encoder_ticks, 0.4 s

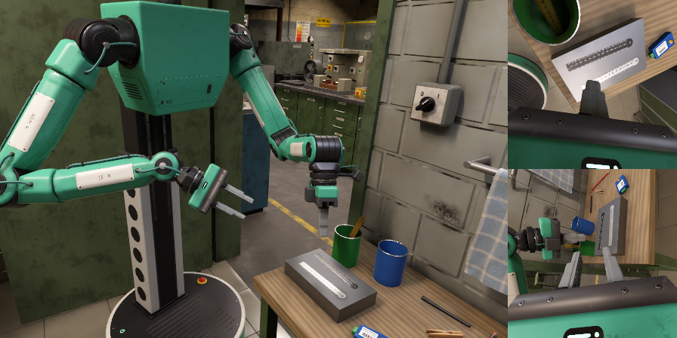R joints -4 38 -33 129 4 -38 -100, 484 -129 200, 78 47 -41, 3 -69 -73, 32. L joints 33 7 -40 87 28 -91 82, 620 18 127, 21 -20 -96, 63 -72 29, 0. Torso joints 800. Base. Camera 973 -672 578, -61 71 -35, 75 66 3
2000,2485,1667,3513,2095,1615,909,32,2421,2133,1595,3037,2362,1017,2984,0,800,0,0,2048

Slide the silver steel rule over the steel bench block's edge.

1998,2407,1610,3379,2124,1731,936,32,2488,2030,1600,2828,2312,1146,3044,0,802,0,0,2048
